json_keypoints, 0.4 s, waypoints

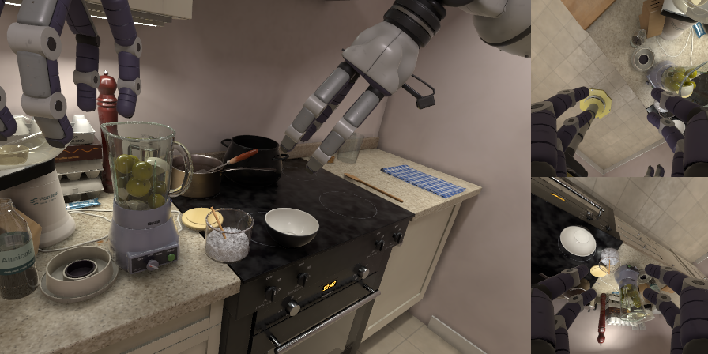R 716 -80 330, 32 33 -89, -60 80 8, 118, tips 29 -78 234, 29 66 234, -29 66 234, -29 -66 234. L 732 309 392, -1 0 -100, 83 -56 -1, 130, tips 29 79 235, 29 -76 235, -29 -76 235, -29 77 235. Camera 278 328 491, 76 -53 -37, -53 -84 13
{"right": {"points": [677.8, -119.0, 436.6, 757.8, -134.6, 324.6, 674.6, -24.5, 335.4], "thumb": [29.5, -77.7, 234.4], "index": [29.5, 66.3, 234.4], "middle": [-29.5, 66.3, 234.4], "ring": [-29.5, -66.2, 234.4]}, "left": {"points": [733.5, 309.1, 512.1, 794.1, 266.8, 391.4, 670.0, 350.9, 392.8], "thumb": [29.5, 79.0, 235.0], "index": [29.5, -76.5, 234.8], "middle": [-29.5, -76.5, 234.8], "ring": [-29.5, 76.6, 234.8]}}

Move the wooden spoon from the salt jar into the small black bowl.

{"right": {"points": [760.8, -120.6, 383.2, 846.3, -97.7, 287.0, 769.5, -28.7, 290.7], "thumb": [29.5, -59.2, 234.4], "index": [29.5, 46.9, 230.4], "middle": [-29.5, 46.9, 230.4], "ring": [-29.5, -46.9, 230.4]}, "left": {"points": [779.6, 307.0, 494.6, 847.2, 285.8, 374.5, 711.4, 327.2, 374.7], "thumb": [29.5, 75.0, 235.0], "index": [29.5, -75.5, 234.6], "middle": [-29.5, -75.5, 234.5], "ring": [-29.5, 75.6, 234.5]}}
